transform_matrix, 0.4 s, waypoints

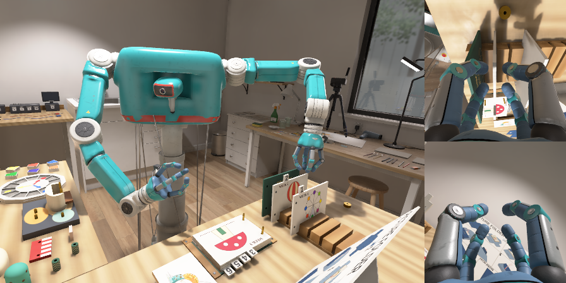R 455 16 186, 34 69 63, 85 -52 10, 30, tips 0 -22 123, 21 0 123, 0 21 123, -21 0 123. L 391 468 163, 15 -10 -98, 36 93 -4, 30, tips 0 22 123, 21 0 123, 0 -22 123, -22 0 123. Base. Camera 1086 -28 477, -94 20 -29, 19 98 5
right matrix: -0.398 0.850 0.345 0.455 -0.502 -0.516 0.694 0.016 0.768 0.104 0.632 0.186; gripper: 0.030; thumb: 0.000 -0.022 0.123; index: 0.021 0.000 0.123; middle: 0.000 0.021 0.123; ring: -0.021 0.000 0.123
left matrix: -0.922 0.356 0.151 0.391 0.345 0.933 -0.099 0.468 -0.176 -0.040 -0.984 0.163; gripper: 0.030; thumb: 0.000 0.022 0.123; index: 0.021 0.000 0.123; middle: 0.000 -0.022 0.123; ring: -0.022 0.000 0.123
base: 0.000 0.000 0.000

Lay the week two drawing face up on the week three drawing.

right matrix: -0.431 0.842 0.324 0.453 -0.495 -0.521 0.696 0.015 0.754 0.140 0.641 0.189; gripper: 0.029; thumb: 0.000 -0.021 0.123; index: 0.022 0.000 0.123; ring: -0.022 0.000 0.123
left matrix: -0.922 0.357 0.151 0.391 0.345 0.933 -0.099 0.468 -0.177 -0.040 -0.983 0.162
